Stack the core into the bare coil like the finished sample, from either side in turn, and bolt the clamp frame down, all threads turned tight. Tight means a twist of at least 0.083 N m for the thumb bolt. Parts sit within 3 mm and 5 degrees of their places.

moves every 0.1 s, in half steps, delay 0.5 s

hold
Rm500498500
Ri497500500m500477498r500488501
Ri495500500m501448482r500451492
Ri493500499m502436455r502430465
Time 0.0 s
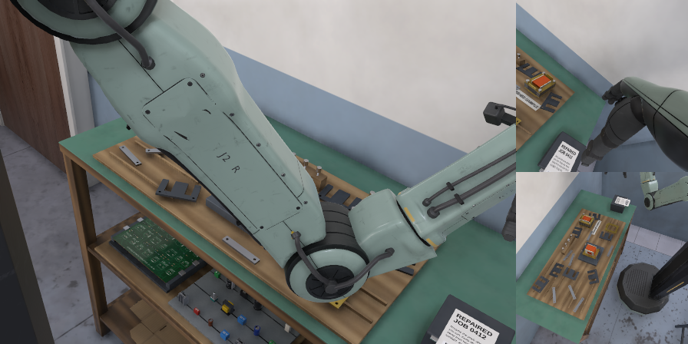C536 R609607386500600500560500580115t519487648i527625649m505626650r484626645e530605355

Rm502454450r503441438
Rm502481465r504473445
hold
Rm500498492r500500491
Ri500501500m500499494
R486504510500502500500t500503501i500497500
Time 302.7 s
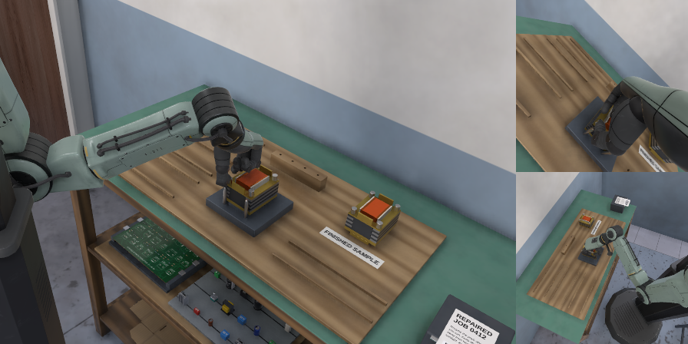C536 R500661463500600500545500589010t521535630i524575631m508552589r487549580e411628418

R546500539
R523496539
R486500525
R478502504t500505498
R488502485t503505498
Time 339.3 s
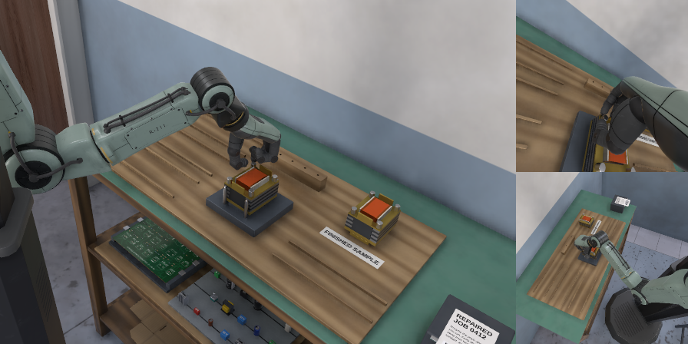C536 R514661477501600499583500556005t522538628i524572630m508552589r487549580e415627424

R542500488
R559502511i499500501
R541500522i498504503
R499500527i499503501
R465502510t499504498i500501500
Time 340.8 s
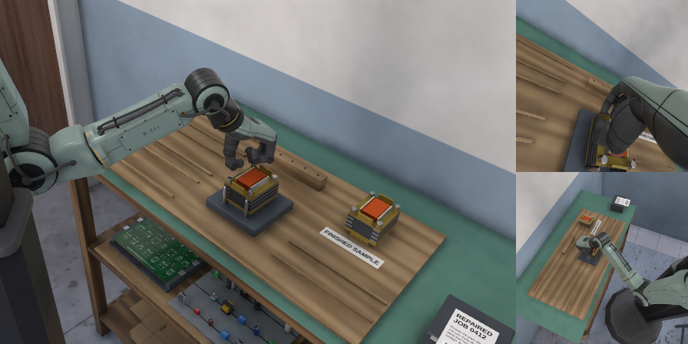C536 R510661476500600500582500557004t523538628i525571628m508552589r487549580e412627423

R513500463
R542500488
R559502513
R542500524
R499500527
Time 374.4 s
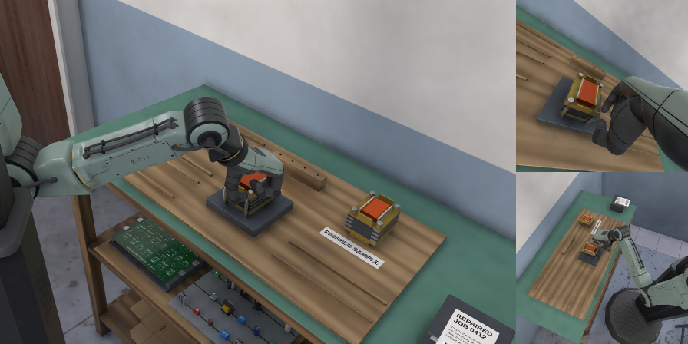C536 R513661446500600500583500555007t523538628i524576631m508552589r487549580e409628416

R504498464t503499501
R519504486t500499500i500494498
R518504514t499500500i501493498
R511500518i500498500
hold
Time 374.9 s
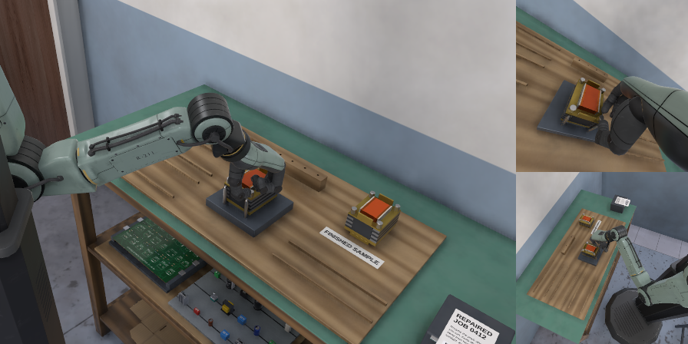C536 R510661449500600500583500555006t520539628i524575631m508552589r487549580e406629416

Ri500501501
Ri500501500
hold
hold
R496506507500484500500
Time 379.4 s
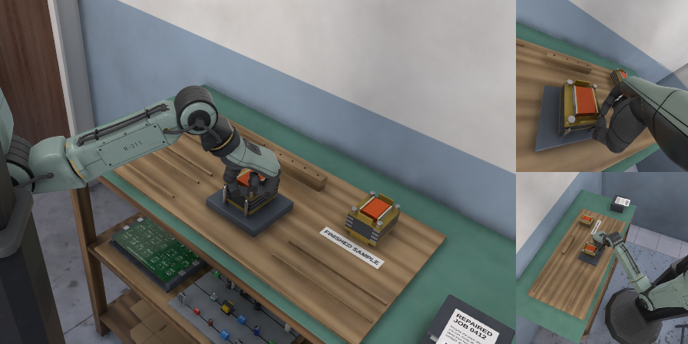C536 R512662449501600500598499522000t524542628i525568631m508554576r487552568e403629417

Rt505509496i502491495
Rt500501500i500499500
Rt500499500i500501500
hold
Rt502499500i500501500
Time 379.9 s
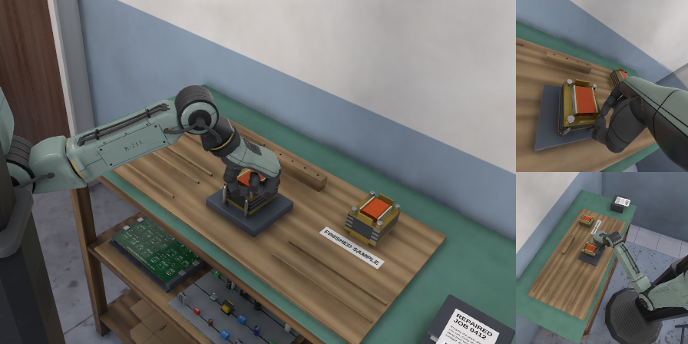C536 R512662449500600500598500522000t525542628i525567630m508554576r487552568e403629417

Rt502498500i500501500
Rt502495500i499503499
Rt503494500i500503499
hold
Rt503496501
R499498504500492500500t503498501
R498498507500472500500t503499501
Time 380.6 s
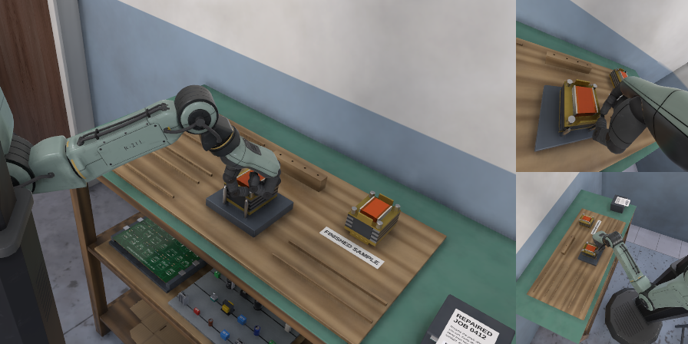C536 R512662449500600500598500521001t523541628i524570631m508554576r487552568e403629417

R498498507500460500500
R499498504500456500500t503500500
R501498502500454500500t501501500
R502502499501456502500t500502500
R502502499502464501500t498503500i500499501
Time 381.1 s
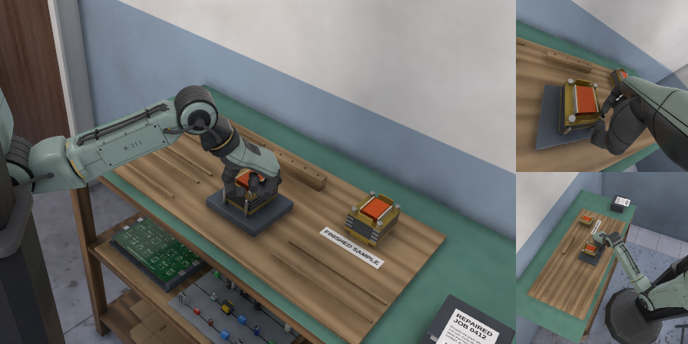C536 R512662449500600500597500524009t524535628i524573630m508554576r487552568e403629417

R500502500502482499500
R498500501500496500500
Rt499501500
hold
Ri500499499
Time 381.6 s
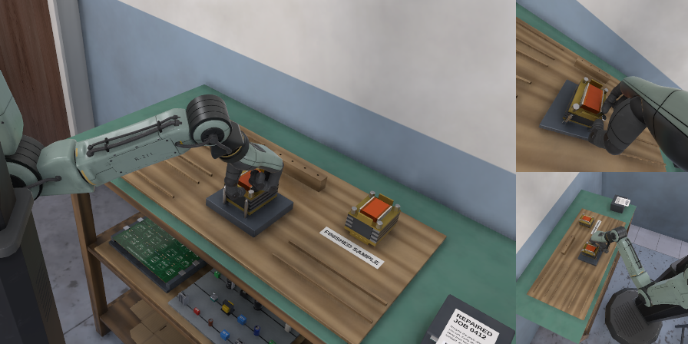C536 R512662450500600499579500561009t527535629i524573630m508554576r487552568e409628417

R499502498
R501502498
hold
Ri500499500
hold
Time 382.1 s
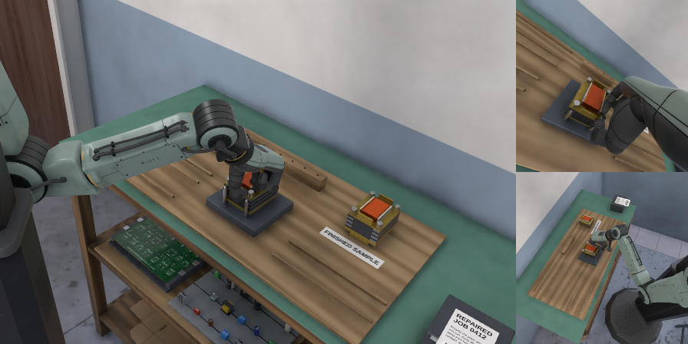C536 R512662450500600500574500567006t525538629i524573631m508554576r487552568e410628417

hold
Rt497503500i500497501m500499514r500496512
Rt497505500i500495501
Rt498505500i501495500
Rt499500499i500499499
Rt500505497i501494496m500500499r500501499
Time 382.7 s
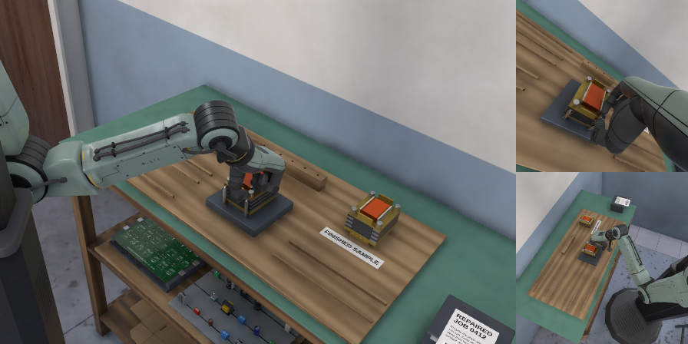C536 R512663450500600500574500567005t525538629i524572630m508554576r487552568e411628416

Rt501511494i502489493m500499496r500500497
Rt502516492i503485491r500500496
Rm500500496r500500496
R498498499500506500500i503484491m500500496r500500497
R498498499500520500500m500500496r500500497
R498498501500530500500m500500496r500501497
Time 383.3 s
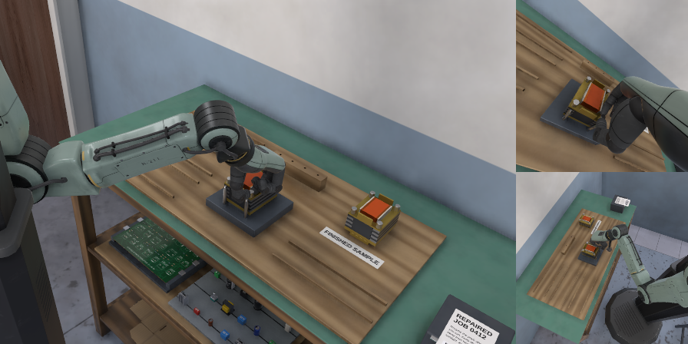C536 R512663450500600500574500567001t522541629i524569631m508553590r487548579e411628416

R496498501500534500500m500500496r500501497
R496498501500534500500m500500496r500501497
R496500501500534500500
R496500501500534500500m500501497r500501497
R498500501500534500500
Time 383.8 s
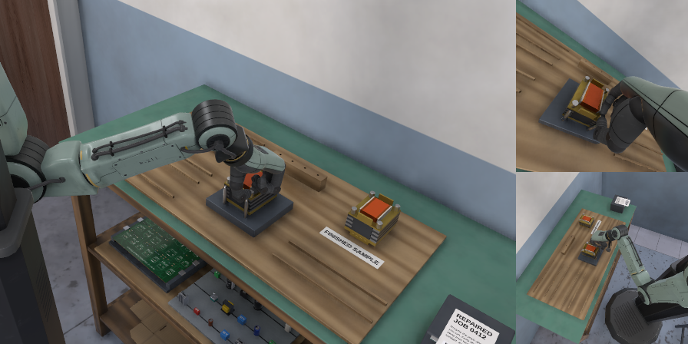C536 R512663450500600500579500562000t523543628i527568631m508552583r487548574e409628417

R498500499500528500500t505515492m500502498r500501498
Rt506513493i500486491r500501499
Rt506514493i500485491
Rt506515492i500484490
hold
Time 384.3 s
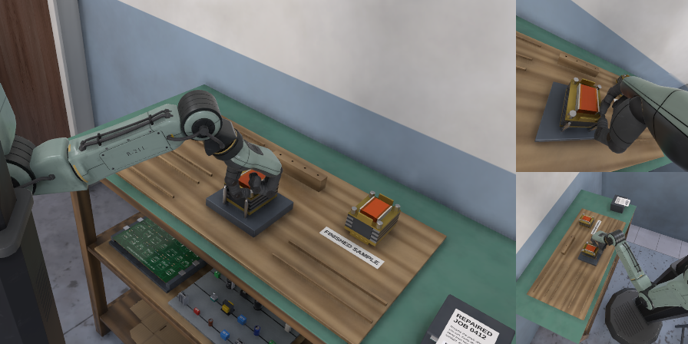C536 R512663450501600500594499533000t521543628i528568631m508552577r487550569e404629417

Rt511514492i503484490
R498500501
hold
Rt509514492
hold
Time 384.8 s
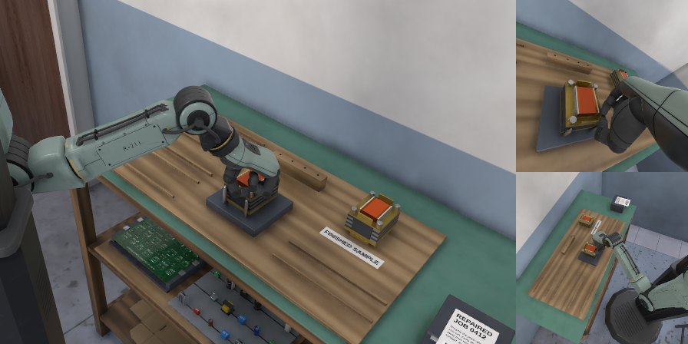C536 R512663450501600500598499522000t520543628i525568631m508554575r487551567e403629417

Rt509514492
hold
hold
hold
hold
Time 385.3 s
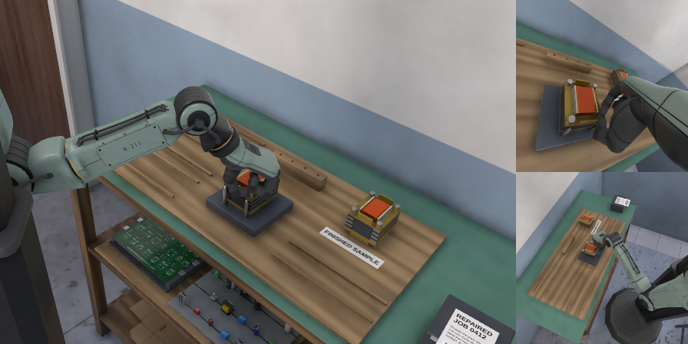C536 R512663449501600500598499522000t524543628i526568631m508554575r487551567e403629417

Rt506508496i501491495
Rt501501500i500499500
Rt500499500i500501500
hold
Rt501499500i499501500
Rt502498500i500501500
Rt502495500i500504499
hold
Rt503495500
hold
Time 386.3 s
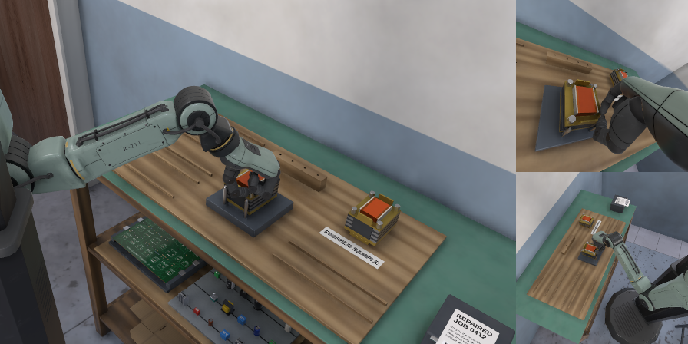C536 R512663450501600500598499522002t522541628i526570632m508554575r487551567e403629417

R499498502500492500500
R500498506500474500500i500499500
R500496506500460500500
R499498504500456500500t503500501
R501500502500456500500
R500502500501454502500t500502500i500500501
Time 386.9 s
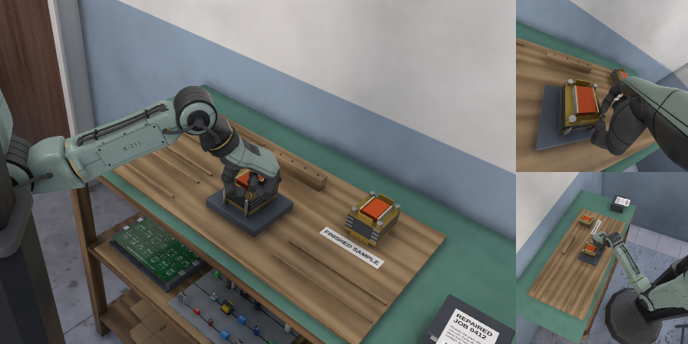C536 R512663450501600500597499522009t523536628i527574631m508554575r487551567e403629417

R500502500501464502500t498502500
R496502501500482500500t498503499
Rt499503500
hold
hold
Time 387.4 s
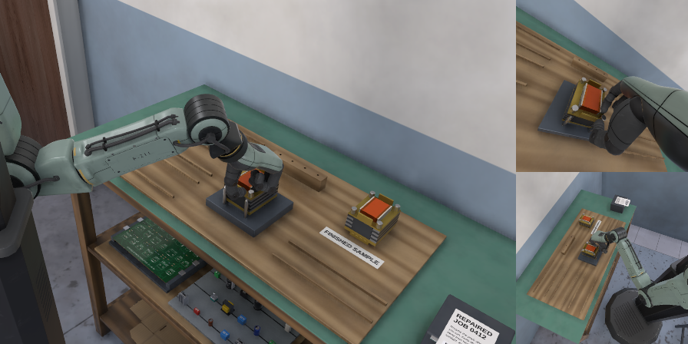C536 R512662450501600500582499557009t526536629i526573631m508554575r487551567e407629417

R498504501i500498499
R500504500
Ri500498499
hold
hold
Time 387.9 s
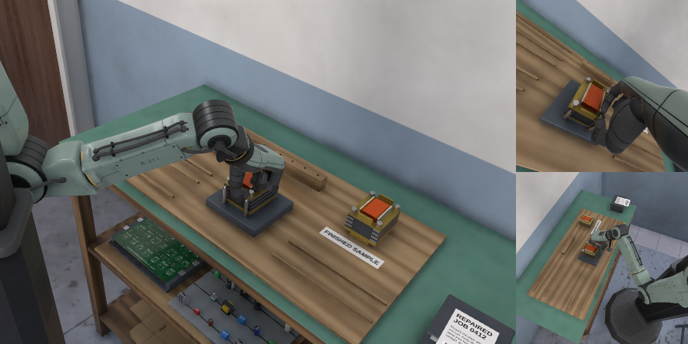C536 R512662450501600500574499567006t524539628i526574632m508554575r487551567e410628416

Rt498502500i499496499m500498514r500497513
Rt498504500i499494499
Rt498504500i499495500
Rt499499500i500495500
Rt500502498i500497498
Rt501509495i502492494m500500497r500500497
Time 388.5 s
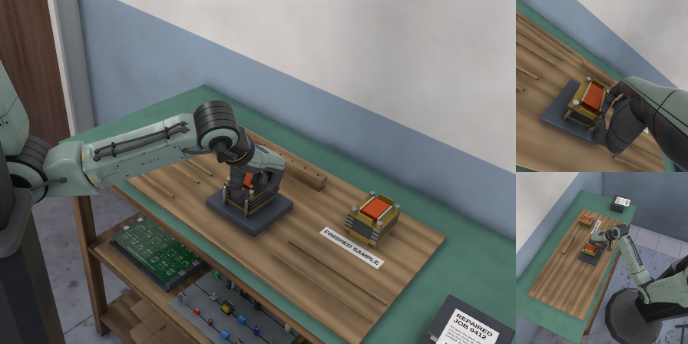C536 R512662450501600500574499567005t524540629i526573631m508554575r487551567e411628416

Rt502515493i503487492m500500496r500500496
Ri502488493
R498498501500508500500i501487492m500500496r500500496
R498498501500522500500t501514493i501486492m500500496
R498498499500530500500t502512494i503487493m500500496r500500497
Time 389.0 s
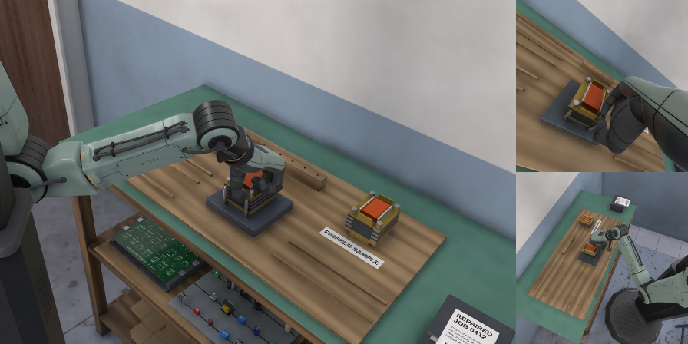C536 R512662450501600500574499567001t522541629i525569632m508552589r487548580e410628416

R499498498500532500500t502511495i502489494m500500496r500501497
R499500498500534500500t502509495i502490494m500500496r500501497
R498500499500534500500t503511494i502489493r500501497
R498500499498534501500t503510495i502490494m500501497r500501497
R498500499500534500500i502489493
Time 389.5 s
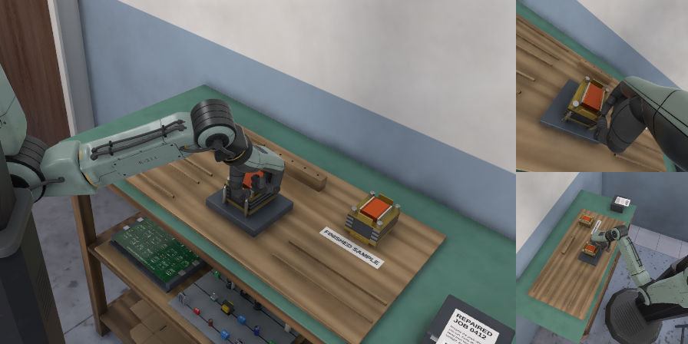C536 R512663450500600500579500561000t522543628i524568630m508552583r487548574e409628417

R498500499500526500500t504512494i502487492m500501498r500501498
Rt505514493i503486491r500502499
hold
R498500501500500500500
R499500502
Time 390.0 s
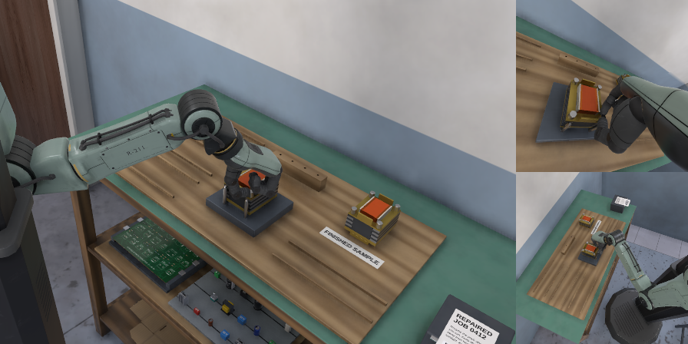C536 R512663450500600500595500533000t521543628i525569631m508553577r487550569e404629417

hold
hold
hold
hold
Rt509512493
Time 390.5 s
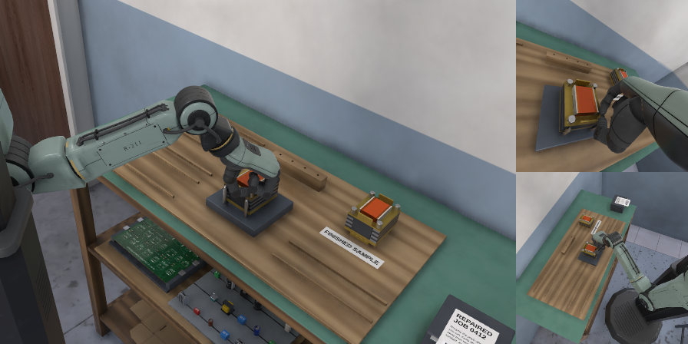C536 R512663449501600500598499521000t522543628i528568630m508554576r487552568e403629417

hold
Rt509513493
Rt509513493i499486491
hold
hold
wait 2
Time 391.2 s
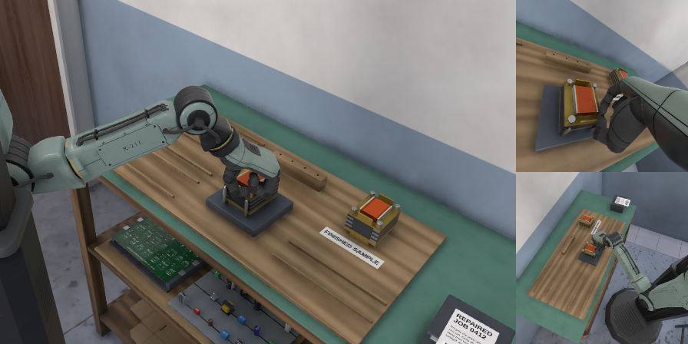C536 R512663449501600500598499521000t524543628i528568630m508554576r487552568e403629417

hold
Rt506507497i501493496
Rt499500500i500499500
Rt500499500i500501500
hold
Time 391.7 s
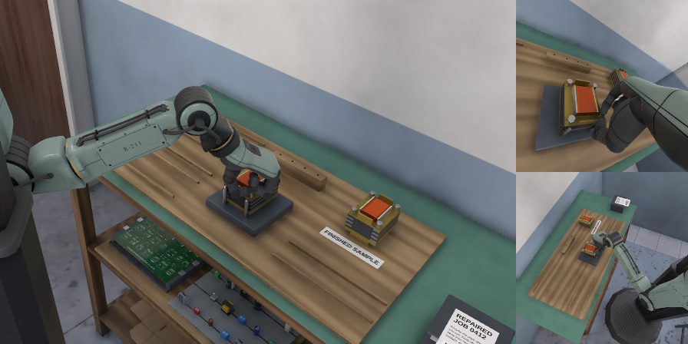C536 R512663449501600500598499522000t524543628i526568630m508554576r487552568e403629417

Rt502499500i500501500
Rt502498500i500501500
Rt502496500i499503500
Rt503496500i500503499
hold
Rt503497500i501500500
R497498505500490500500i500499500
R498498507500470500500
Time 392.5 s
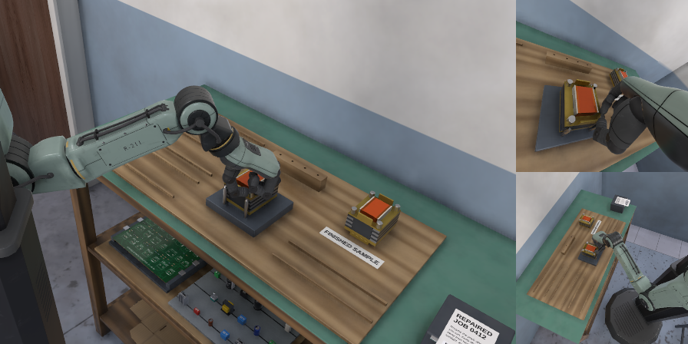C536 R512663449501600500598499521002t523541628i526571631m508554576r487552568e403629417

R500498506500458500500
R500498506500454500500t503501501
R499498502500454500500
R498502501500456500500
R500502500500466500500t500501500
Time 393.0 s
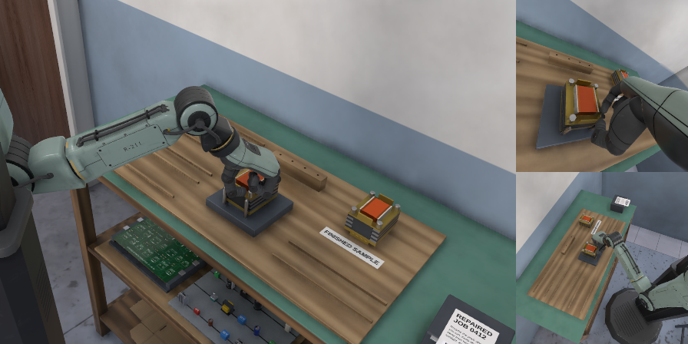C536 R512662450501600500596499527007t524537628i526572630m508554576r487552568e403629417

R498502501501484502500t498502499
hold
hold
R498502501i500499500
R499502498
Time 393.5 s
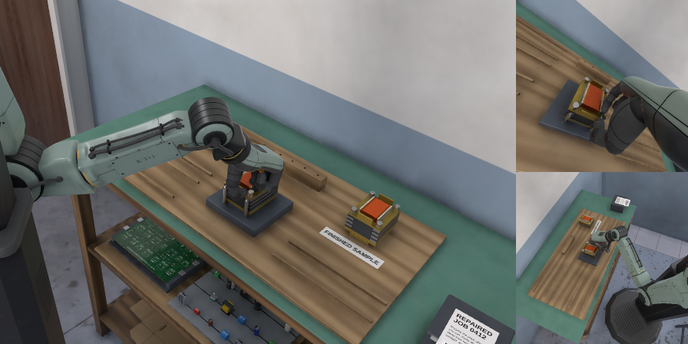C536 R512662450501600500577499564007t526537628i526573630m508554576r487552568e408628417

hold
hold
hold
Rt498500501i499499500m499499514r500496512
Rt498504501i499496500
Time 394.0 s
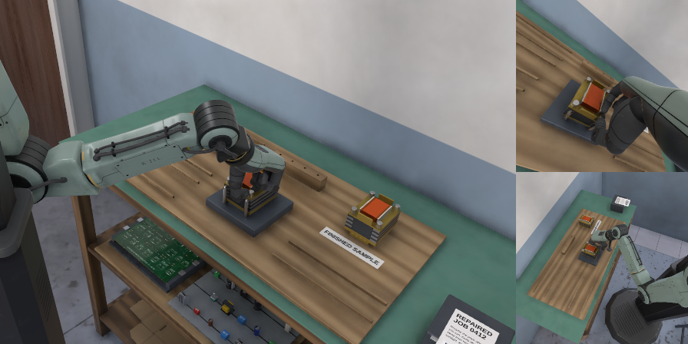C536 R512662450500600501574499567005t525539628i526573630m508554576r487552568e411628416

hold
Rt499504500i500496500
Rt500499500i500499500
Rt501505497i501494497m500500498r500500499
Rt501511494i502489494m501500496r500500496
Rt502515492i503486491
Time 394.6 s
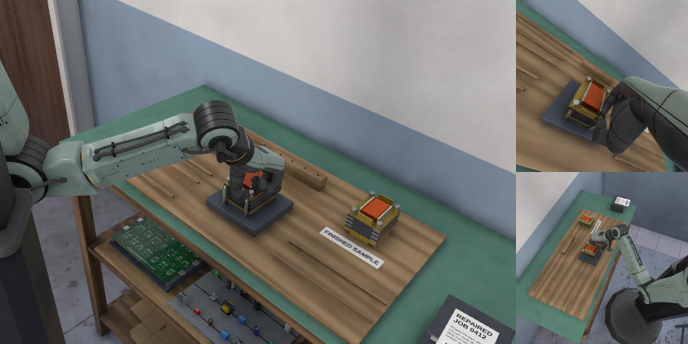C536 R512663450500600500574500567002t523541628i524571630m508552588r487548578e410628416

R500500500500502500500t501512494i502488493m500500496r500500496
R498498501500514500500t500509497i501491496m500500496r500500497
R498498501500526500500t500507498i501493497m500500496r500500497
R499500498500532500500t501506498m500500496r500501497
R499500498499534498500t502508496i502492495m500500496r500501497
R499500498500534500500t502506497i501493496r500501497
R498500499500534500500m500500497r500501497
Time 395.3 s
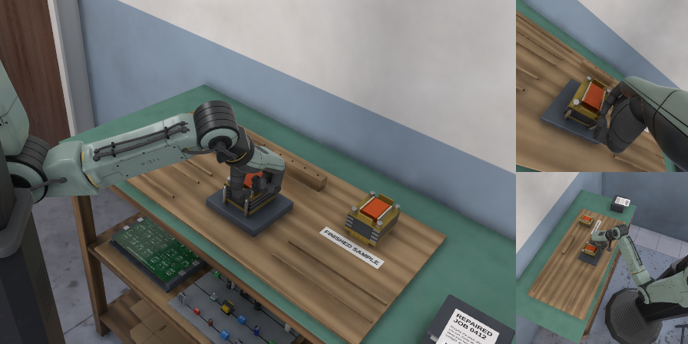C536 R512663450500600500575500567000t523543628i525569630m508553585r487548575e410628416

R498500499500534500500m500501497
R499500498498530501500t502507497r500501498
R499500498498518501500t503509496i502491495r500502499
Rt503506498i501493497
Rt503507497i501493496
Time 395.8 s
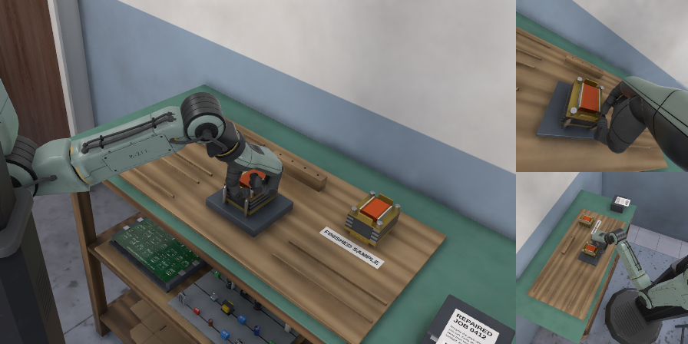C536 R512663450500600501591500542000t521543628i525569630m508553579r487549570e405629417

Rt503509496i501491495
Rt504511495i502489494
Rt504513494i502488493
Rt504514493i503486492
Rt504515493
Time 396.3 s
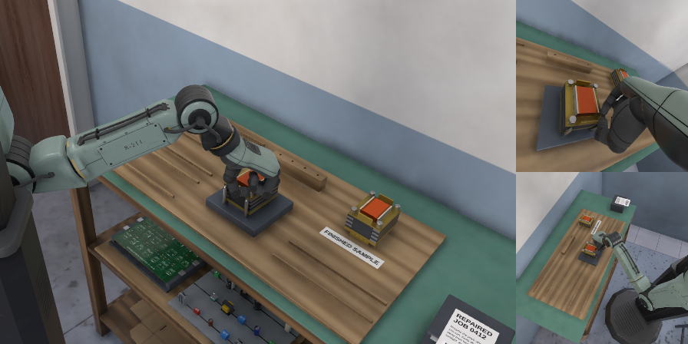C536 R512663450500600500598500522000t521543628i524569630m508554576r487552568e403629417

hold
hold
R499500502t503512493i501487492
Rt510509495i501489494r500500499
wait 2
Rt509510495
R499500504500502500500
